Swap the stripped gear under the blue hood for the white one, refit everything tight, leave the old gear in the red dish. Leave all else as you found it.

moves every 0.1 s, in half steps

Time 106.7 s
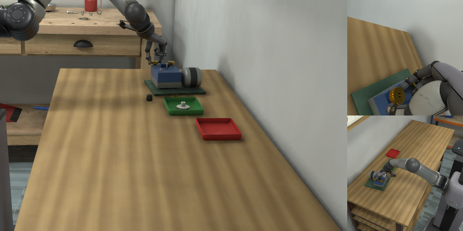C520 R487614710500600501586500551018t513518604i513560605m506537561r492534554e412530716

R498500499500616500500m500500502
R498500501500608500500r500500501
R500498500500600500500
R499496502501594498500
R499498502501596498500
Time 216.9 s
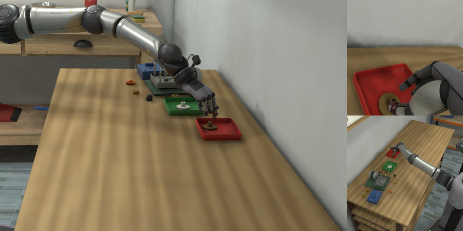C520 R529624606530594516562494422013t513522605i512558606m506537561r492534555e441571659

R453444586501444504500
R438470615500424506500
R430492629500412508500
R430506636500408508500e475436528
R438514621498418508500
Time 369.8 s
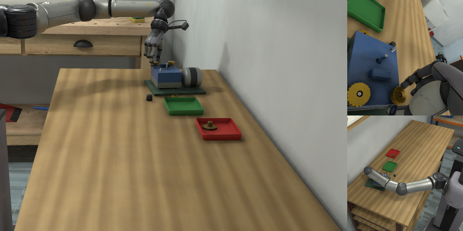C520 R487615710500600500457500410020t512517604i513562605m506537562r492534555e420574733

R504444487500478500500e489450501
R515446465500444500500e471454512
R525462445500410500500
R533482433500390500500
R534494429498382499500
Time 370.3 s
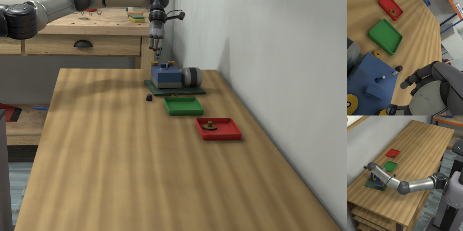C520 R491606702500600501501501400020t512517604i513561605m506537562r492534555e414565736

R535502427498380499500e469438499
R534504429499382498500
R531508430499388498500
R530512434499394498500
R528518435499398498500e543362358
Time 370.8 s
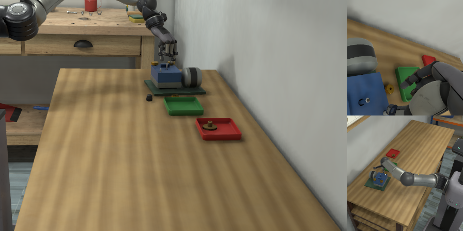C520 R498608687499600501577501437020t512517604i513561605m506537562r492534555e412544728

R527524437499402498500e555380324
R526534441499408498500e559414305
R524546447499416498500e561454312
R520558454498424499500e559500359
R514564467499442498500e556528419
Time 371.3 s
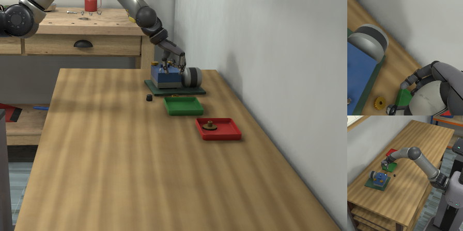C520 R504616675499600500600501499020t512517604i513561605m506537562r492534555e424527690

R510564480499460498500e548540464
R505544491e531530486
hold
R498504499
R498498501500498500500
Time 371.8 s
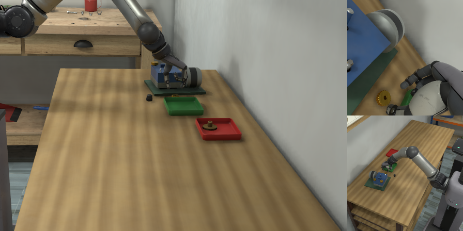C520 R505625672500600500599500516020t512517604i513561605m506537562r492534555e430532685

hold
hold
R496520505e511514505
R496542507e520526510
R496552507e525534516
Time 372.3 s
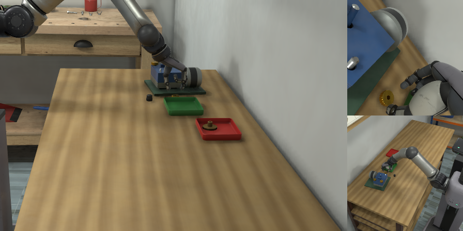C520 R505628672500600500598500517020t512517604i513561605m506537562r492534555e431534686

R499544504e521534519
R499526502e514524517
hold
hold
hold
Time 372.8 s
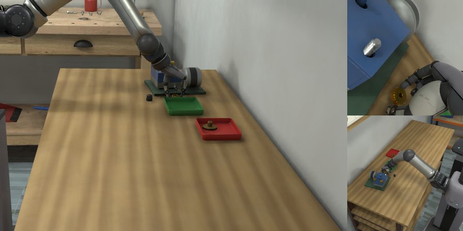C520 R505634673500600500598500517020t512517604i513561605m506537562r492534555e434538689

Rt500504500i500497500
Ri500496500
R498498499t500504500i500496500e502506509
Rt500504500i500496500m499500501e501506511
Ri500496500
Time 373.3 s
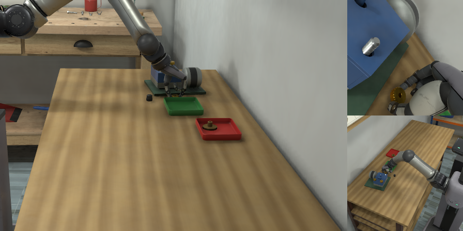C520 R505634673500600500599500517013t513522604i513557605m505537562r492534555e434539690

Rt500504500i500496500
Rt500502499i500498499
Rt501506498i501494498m500500497r500500498
Rt501507498i501493498
Rr500500497
Rm500500497e503506511
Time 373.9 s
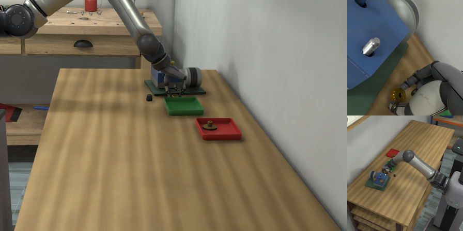C520 R505634673500600500599500517011t513523604i513556605m505537560r492534553e434539690

Rr500500498
Rm500500497r500500498e502510520
Rm500500497r500500498
R498494501e500510521
R498486499m500500498r500500498e497508522
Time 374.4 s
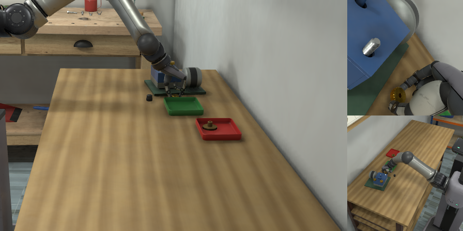C520 R505634673500600500599500517011t513523604i513556605m505537555r492534550e435541694

R498474499e493502525
R498460501e488496528
R498452501m500501499r500501499e484490525
R496462501
hold
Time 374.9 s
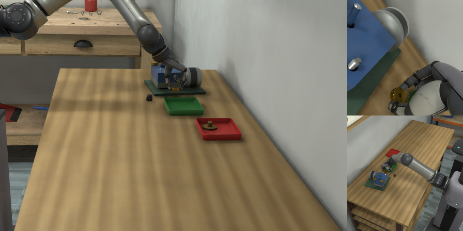C520 R505626673500600500599500517011t513523604i513556605m505538554r492535548e432539699

hold
Rr500501499
hold
R498492501500498500500
R497462503500490500500
R494430507500474500500
